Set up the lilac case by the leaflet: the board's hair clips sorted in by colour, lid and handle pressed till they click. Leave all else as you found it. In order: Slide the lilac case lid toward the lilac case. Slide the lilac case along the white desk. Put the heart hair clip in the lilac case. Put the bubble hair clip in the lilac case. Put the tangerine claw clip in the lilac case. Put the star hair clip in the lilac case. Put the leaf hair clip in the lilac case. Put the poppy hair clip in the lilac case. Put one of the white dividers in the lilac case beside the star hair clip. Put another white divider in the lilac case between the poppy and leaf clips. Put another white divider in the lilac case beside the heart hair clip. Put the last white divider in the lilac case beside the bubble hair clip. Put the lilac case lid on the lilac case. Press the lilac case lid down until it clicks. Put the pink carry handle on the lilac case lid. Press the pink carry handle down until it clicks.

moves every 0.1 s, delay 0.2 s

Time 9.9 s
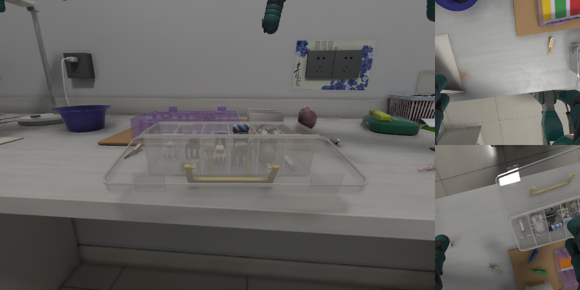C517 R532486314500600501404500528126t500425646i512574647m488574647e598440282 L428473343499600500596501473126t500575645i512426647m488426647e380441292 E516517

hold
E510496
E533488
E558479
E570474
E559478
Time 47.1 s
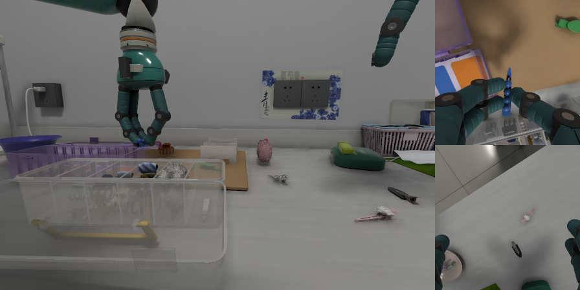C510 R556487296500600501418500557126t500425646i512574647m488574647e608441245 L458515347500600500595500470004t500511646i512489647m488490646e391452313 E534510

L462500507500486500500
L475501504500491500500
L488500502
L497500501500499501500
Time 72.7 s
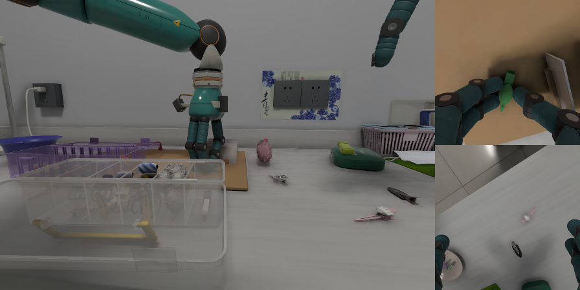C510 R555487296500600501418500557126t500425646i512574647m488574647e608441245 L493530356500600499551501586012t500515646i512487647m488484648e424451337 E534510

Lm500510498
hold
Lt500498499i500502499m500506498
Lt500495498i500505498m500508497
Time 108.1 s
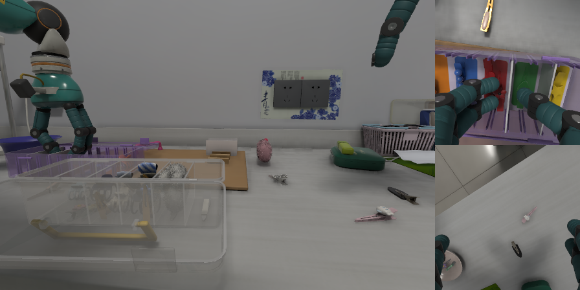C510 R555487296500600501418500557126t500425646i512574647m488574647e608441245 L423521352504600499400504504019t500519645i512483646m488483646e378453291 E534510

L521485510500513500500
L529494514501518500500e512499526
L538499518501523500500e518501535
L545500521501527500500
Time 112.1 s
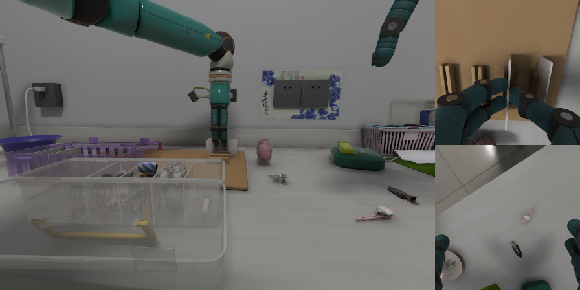C510 R555487296500600501418500557126t500425646i512574647m488574647e608441245 L500524388500600500512500599000t500508645i512493646m488493646e442456342 E534510

L497484498500498500500
L489475493501492499500
L480469488501486499500
L468472482501478499500
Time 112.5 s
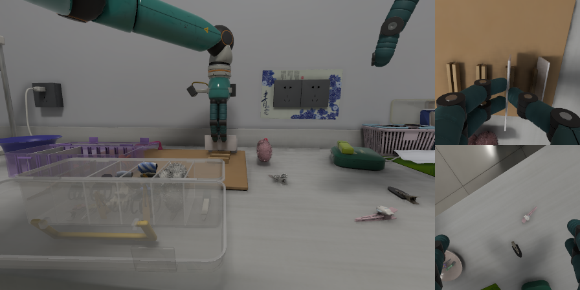C510 R556487296500600501418500557126t500425646i512574647m488574647e608441245 L498517387500600501506499600000t500508645i512493646m488493646e439453341 E534510

L459480476501470498500e451486481
L451490471501464498500
L447497468500461497500
L443501467500459497500
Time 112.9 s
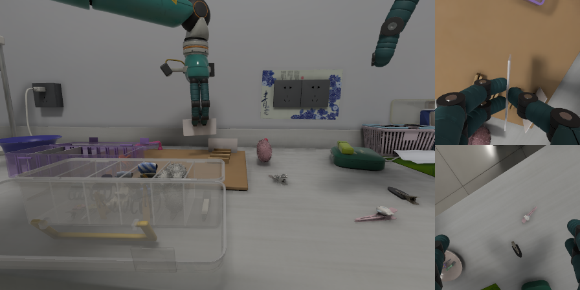C510 R555487296500600501418500557126t500425646i512574647m488574647e608441245 L481508377502600504464497593000t500508645i512493646m488493646e418448333 E534510

L442501466500458497500
L444500467500459496500
L447500469500461496500
L452501472499465496500e464513454
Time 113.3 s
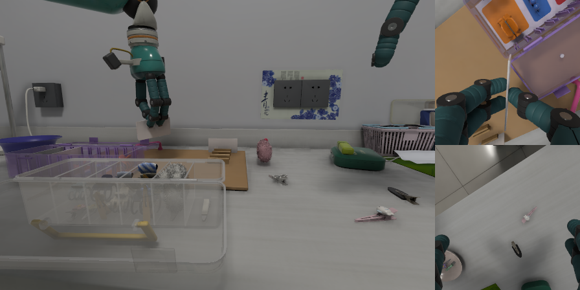C510 R555487296500600501418500557126t500425646i512574647m488574647e608441245 L457509363505600508417500555000t500508645i512493646m488493646e393451314 E534510

L460501477499471496500e472512458
L471500483499479497500e482507468
L481500488499486499500e490505480
L491500495499493500500e496503492
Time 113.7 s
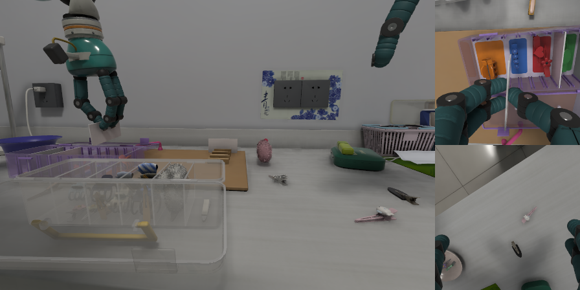C510 R555487296500600501418500557126t500425646i512574647m488574647e608442245 L439509352507599510401506514000t500508645i512493646m488493646e380455296 E534510

Le499499498
hold
L500500500500500500500
hold
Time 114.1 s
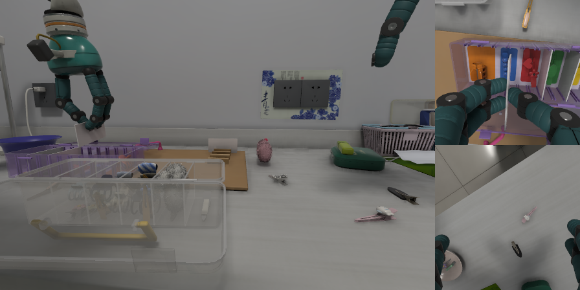C510 R555487296500600501418500557126t500425646i512574647m488574647e608441245 L437509351507599510400506508000t500508645i512493646m488493646e379456293 E534510

L497501499
L493501499
L491503499
L491505499500500499500
L495506499
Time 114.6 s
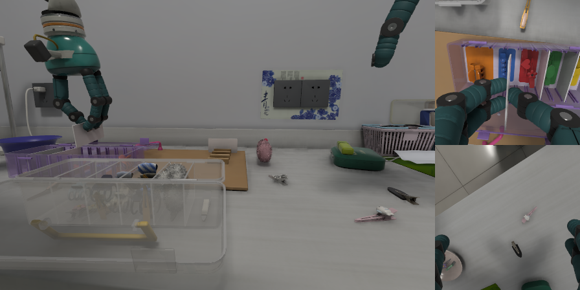C510 R555487296500600501418500557126t500425646i512574647m488574647e608441245 L435509351507599510400506507000t500508645i512493646m488493646e378456291 E534510

L498506500
L500505499
L500504498
L500504498
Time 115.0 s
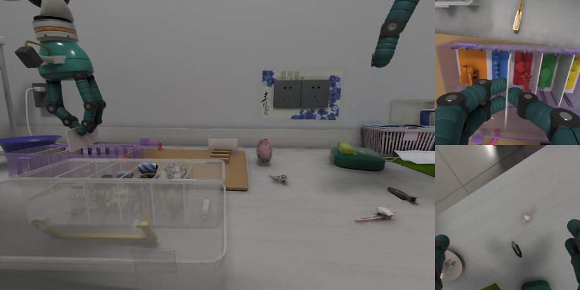C510 R555487296500600501418500557126t500425646i512574647m488574647e608441245 L433512350508599510401507508000t500508645i512493646m488493646e377456290 E534510

L500505499
L500507500499500500500
L500508500498500500500
L500505500
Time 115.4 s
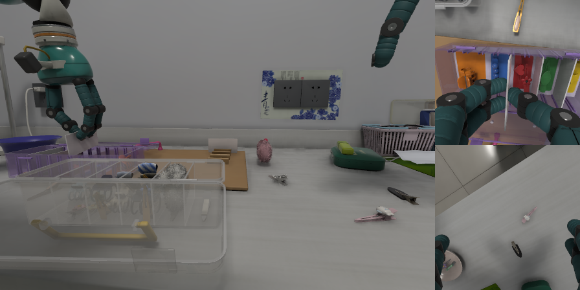C510 R555487296500600501418500557126t500425646i512574647m488574647e608441245 L433514350508599510401507507000t500508645i512493646m488493646e377456289 E534510

L500502500
hold
hold
L500506502497500501500
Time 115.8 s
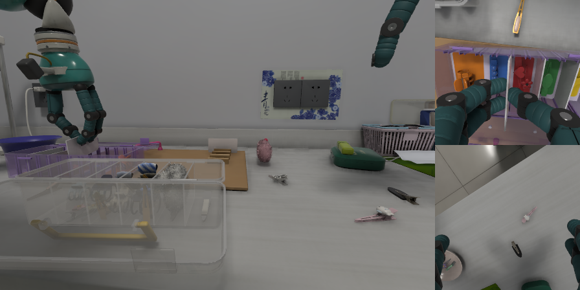C510 R555487295500600501418500557126t500425646i512574647m488574647e608441245 L433516350508599508401507507000t500508645i512493646m488493646e377456290 E534510

L500513503494500501500e505501513
L500516503494500500500
L500514503495500500500
L500511501
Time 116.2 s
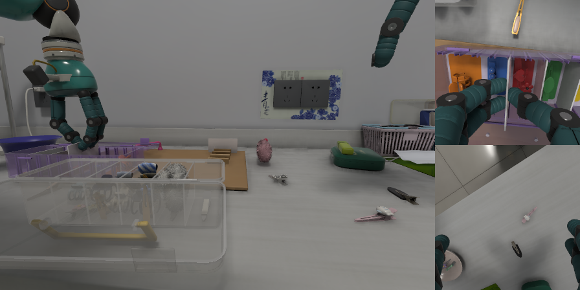C510 R555487296500600501418500557126t500425646i512574647m488574647e608441245 L433520351507600502400507507000t500508645i512493646m488493646e379456294 E534510

L501507500t500496498i500504498m500504498
L500504500t500499499i500502499m500501499
L500502500t500501500i500499500m500499500
Lt500502500i500497500m500497500
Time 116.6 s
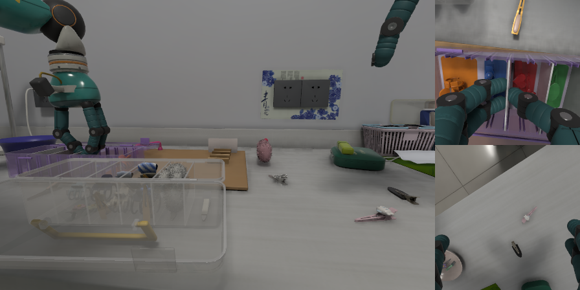C510 R555487295500600501418500557126t500425646i512574647m488574647e608441245 L433523351507600499400507507000t500508645i512493646m488493646e380455295 E534510

Lt500503500i500496500m500496500
Lt500504500i500495500m500495500
Lt500508500i500492500m500492500
Lt500507501
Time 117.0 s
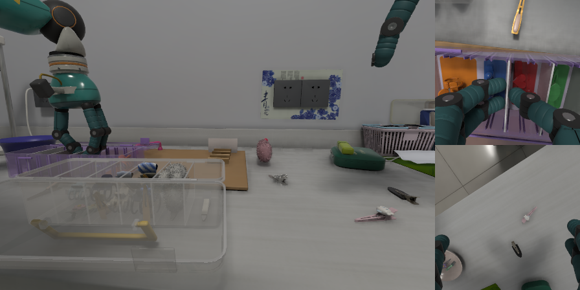C510 R555487296500600501418500557126t500425646i512574647m488574647e608441245 L433524351507600499400507507005t500511645i512489646m488489646e380455295 E534510

hold
L500499500t500503501i500497501m500497501
L500492500t500502500
L501484501
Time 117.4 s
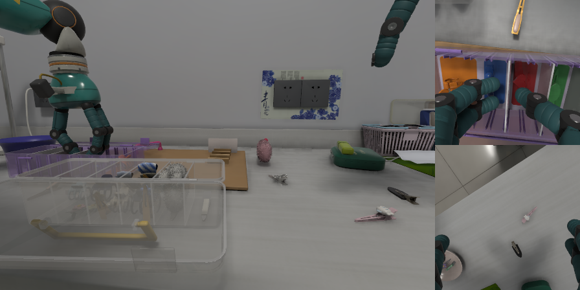C510 R555487296500600501418500557126t500425646i512574647m488574647e608441245 L433523351506600499400506507018t500518646i512483646m488482646e380455295 E534510

L507480505500504500500
L514480510501510500500
L524487517501517501500
L533496523501522501500
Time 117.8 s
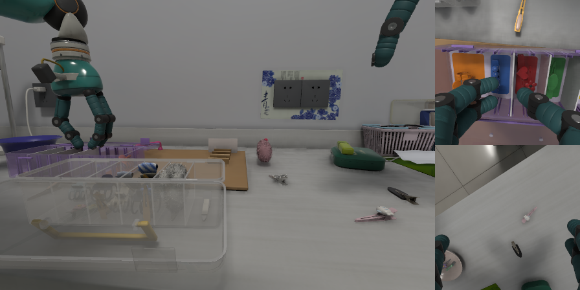C510 R555487296500600501418500557126t500425646i512574647m488574647e608441245 L436516353507600500401507514020t500519645i512482647m488482647e381454298 E534510

L542500529502528501500
L549500533502532501500
L553500535502535501500
L556500538502538501500e552492543
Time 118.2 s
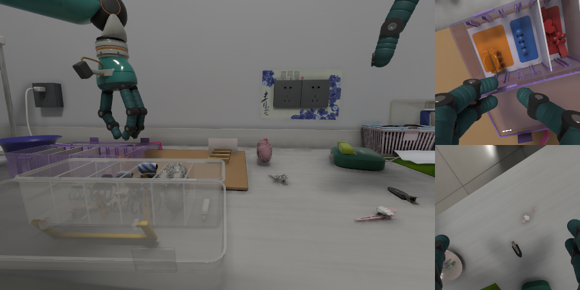C510 R555487296500600501418500557126t500425646i512574647m488574647e608441245 L453515365505600499415504552020t500519645i512482647m488482647e394451316 E534510

L556500539502538501500e557494539
L555498538503537501500e560497534
L553501536502536501500
L549500534502534501500
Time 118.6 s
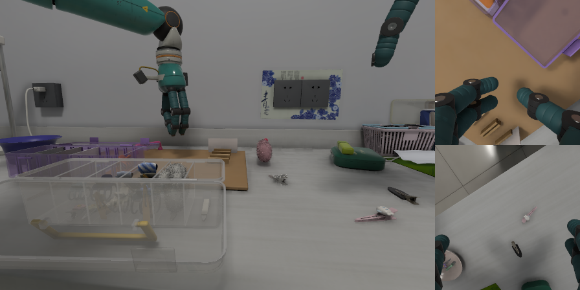C510 R555487296500600501418500557126t500425646i512574647m488574647e608441245 L481515384502600499463502593020t500519645i512482647m488482647e419449334 E534510

L542501530501529501500
L535502525501524501500
L525505518501518500500
L516508512502512500500
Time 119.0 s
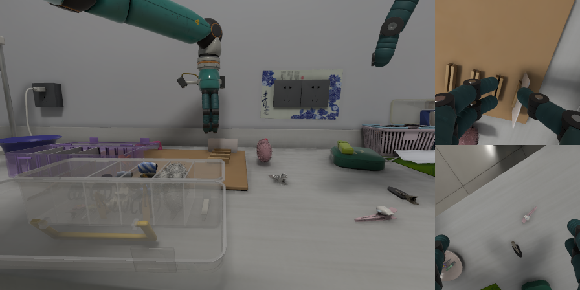C510 R555487296500600501418500557126t500425646i512574647m488574647e608441245 L497515395500600499500501600020t500519645i512482647m488482647e445452342 E534510

L507506506501506500500
L502502502
hold
hold
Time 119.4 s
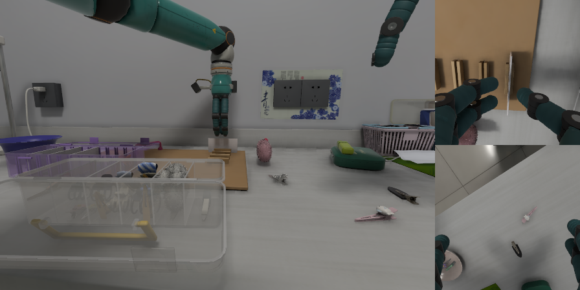C510 R555487296500600501418500557126t500425646i512574647m488574647e608441245 L501517398500600499511501599020t500519645i512482647m488482647e451455343 E534510

hold
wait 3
L500506501
L500512501500501500500
L500516501
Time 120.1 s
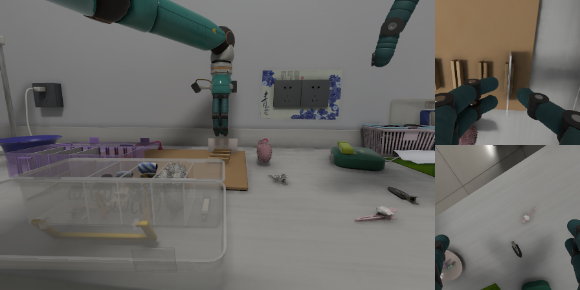C510 R555487296500600501418500557126t500425646i512574647m488574647e608441245 L501519398500600500511500599020t500519645i512482647m488482647e451455343 E534510

L500515500t500496500i500505500m500505500
L500509500t500495500i500506500m500506500
hold
Lt500495500i500506500m500506500
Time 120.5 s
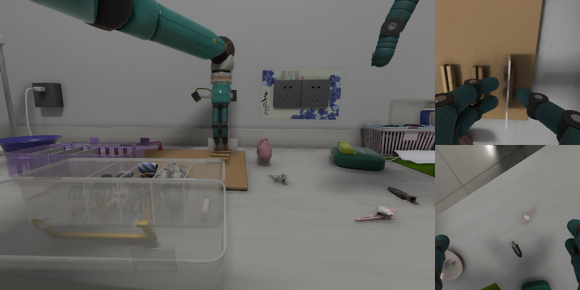C510 R555487296500600501418500557126t500425646i512574647m488574647e608441245 L501524399500600500512500599013t500516645i512486647m488486647e451458343 E534510

Lt500495500i500506500m500506500
Lt500495500i500506500m500506500
Lt500495500i500506499m500506499
Lt500495500m500505499
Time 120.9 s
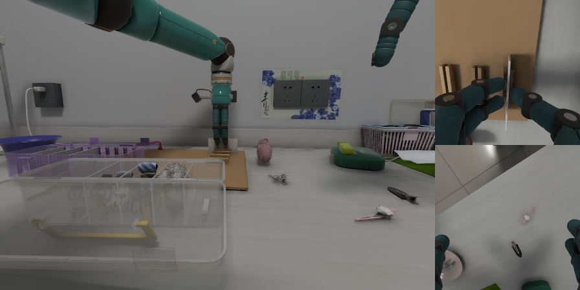C510 R555487296500600501418500557126t500425646i512574647m488574647e608441245 L501524399500600500512500599002t500511645i512491647m488491647e451458343 E534510

Lt500499499i500502499m500502499
Lt500496498i500504499m500503499
Lt500493496i500506497m500506497
hold
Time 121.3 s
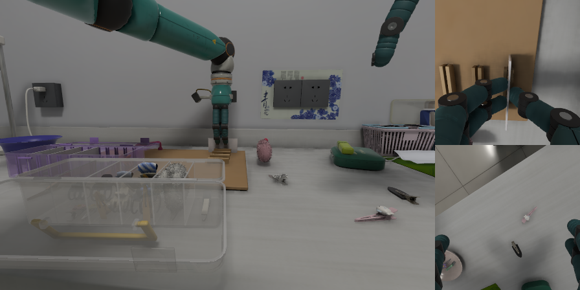C510 R555487296500600501418500557126t500425646i512574647m488574647e608441245 L501524399500600500512500599000t500510646i512493647m488493647e451458343 E534510

L499499500i500506497
L499492499501499500500t500493497
L497483497501497500500
L491474491500492500500
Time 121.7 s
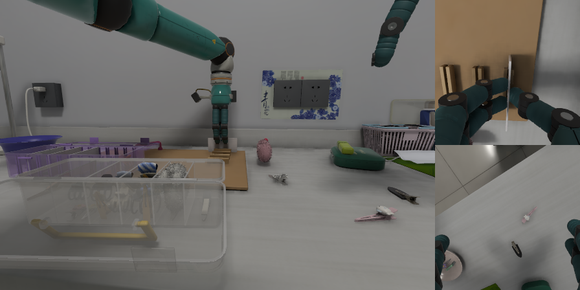C510 R555487296500600501418500557126t500425646i512574647m488574647e608441245 L501521398500600500511500599000t500509645i512494646m488494646e451457343 E534510

L482469484500485499500
L472473476501477499500
L464482469501470498500e445483484
L457491463501464498500e438489478
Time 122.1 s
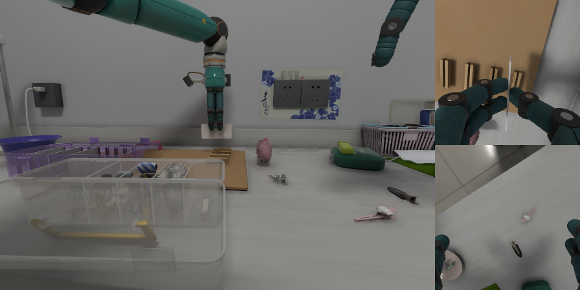C510 R555487296500600501418500557126t500425646i512574647m488574647e608441245 L494511392501600502490498599000t500509645i512494646m488494646e437450340 E534510

L453497459501460497500e436497473
L450500456500458497500e437502467
L450501456500458496500e440506462
L452501458500459496500
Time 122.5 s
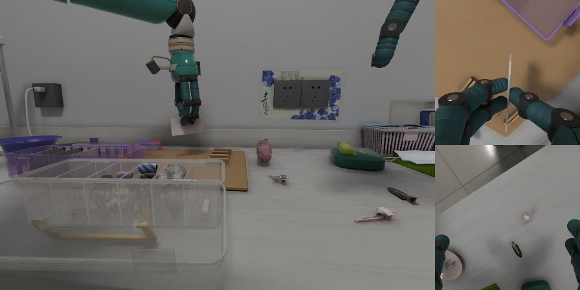C510 R555487296500600501418500557126t500425646i512574647m488574647e608442245 L474509374503600506436498577000t500509645i512494646m488494646e410448328 E534510

L454500460499461496500
L459501464499465496500
L466501470499471496500e469514462
L475501479499479497500e480512472
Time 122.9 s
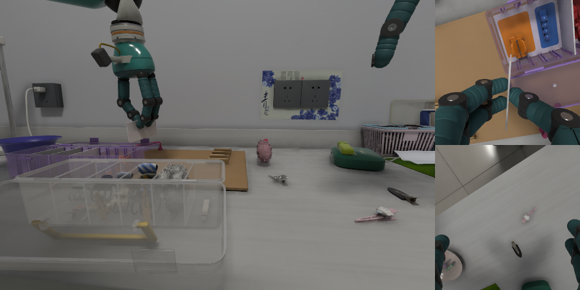C510 R555487296500600501418500557126t500425646i512574647m488574647e608441245 L454509357506599510404503529000t500509645i512494646m488494646e388453309 E534510

L484500487499487498500
L492500494499494500500
hold
hold
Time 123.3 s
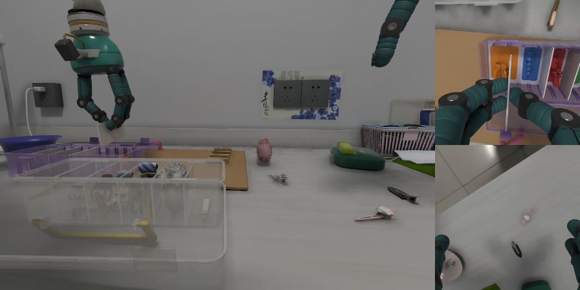C510 R555487296500600501418500557126t500425646i512574647m488574647e608441245 L447508350507599511400506508000t500509645i512494646m488494646e382456300 E534510

L500500500499500500500
hold
hold
L497500499
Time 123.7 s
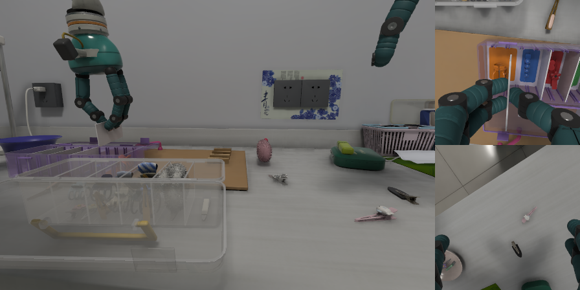C510 R555487296500600501418500557126t500425646i512574647m488574647e608441245 L446508350507599510400506507000t500509645i512494646m488494646e382456300 E534510

L494501499501500501500
L492504498
L493506498501500501500
L496506499
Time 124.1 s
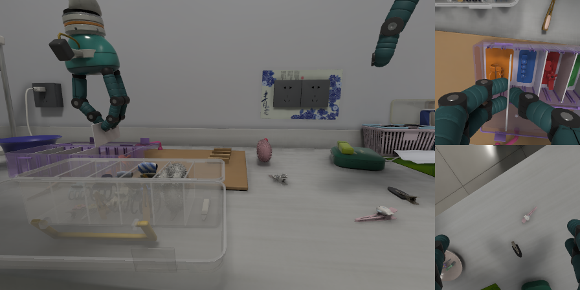C510 R555487296500600501418500557126t500425646i512574647m488574647e608441245 L444510350506599511400505507000t500509645i512494646m488494646e381456298 E534510

L498506500
L499505499
L500504498
L500504498
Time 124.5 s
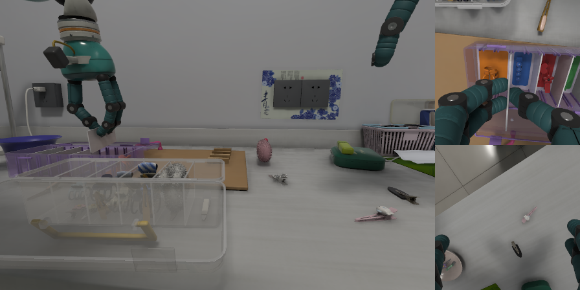C510 R555487296500600501418500557126t500425646i512574647m488574647e608441245 L443512349505599511400505507000t500509645i512494646m488494646e380456297 E534510

L500505498
L500507500499500500500
L500508501498500500500
hold
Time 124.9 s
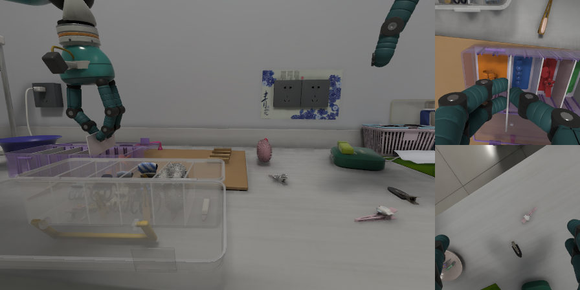C510 R555487296500600501418500557126t500425646i512574647m488574647e608441245 L443514349505599510400505507000t500509645i512494646m488494646e380456297 E534510

hold
hold
hold
L500507501497500500500
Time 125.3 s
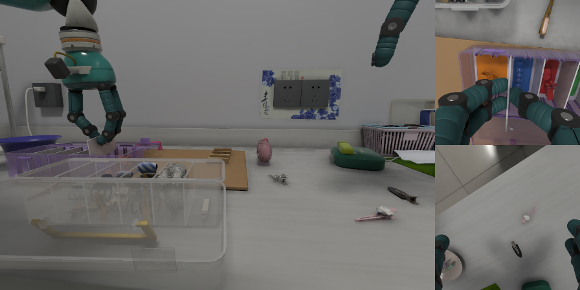C510 R555487296500600501418500557126t500425646i512574647m488574647e608441245 L443515349505599509400505507000t500509645i512494646m488494646e380456297 E534510

L500513503494500501500
L500515504494500501500
L501514503495500500500
L501512501e502502505
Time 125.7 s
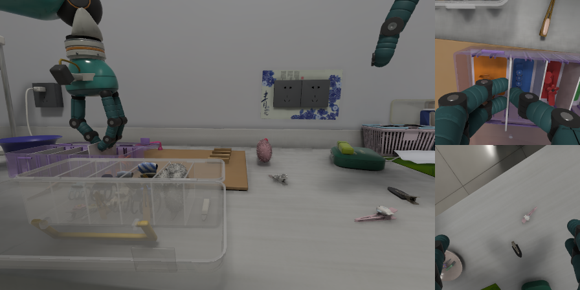C510 R556487296500600501418500557126t500425646i512574647m488574647e608441245 L443520350504600503400504507000t500509645i512494646m488494646e382455301 E534510

L500508500t500494498i500504499m500504499
L500504501t500498499i500501499m500501499
Lt500501500i500499500m500499500
Lt500503500i500498500m500498500
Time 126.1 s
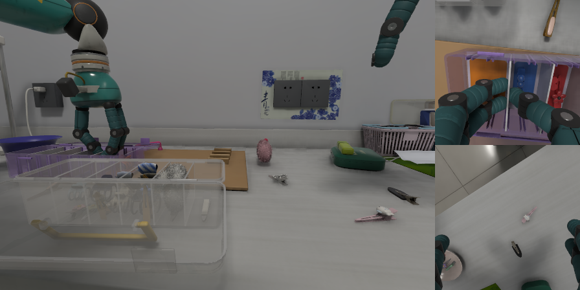C510 R555487295500600501418500557126t500425646i512574647m488574647e608441245 L443523350505600500400505507000t500509645i512493646m488493646e383456302 E534510

Lt500504500i500497500m500497500
L500501500t500504500i500496500m500496500
Lt500507500i500491500m500491500
hold
hold
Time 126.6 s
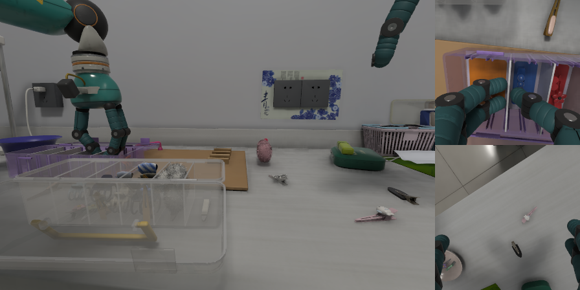C510 R555487296500600501418500557126t500425646i512574647m488574647e608441245 L443524350505600500400505507006t500513645i512490646m488490646e383455302 E534510

Li500497500
hold
hold
L500491500
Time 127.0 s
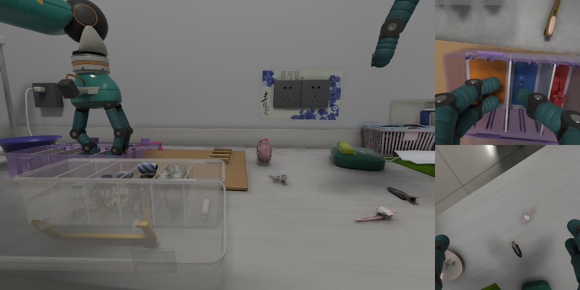C510 R555487296500600501418500557126t500425646i512574647m488574647e608441245 L443524350505600500400505507018t500518645i512483646m488483647e383455302 E534510

L500481500500501500500t500505500i500495500m500495500
L499474502499504500500t500513500i500487500m500487500
L498473506497508500500t500513500m500487500
L497481513494516500500
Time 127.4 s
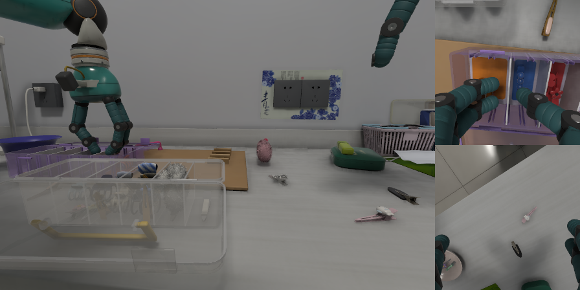C510 R555487295500600501418500557126t500425646i512574647m488574647e608441245 L443518350505600500400505508022t500520645i512481646m488481647e383455302 E534510

L495492520492525500500
L493498526490533499500i500498500
L492500531487538497500
L491501533486541494500
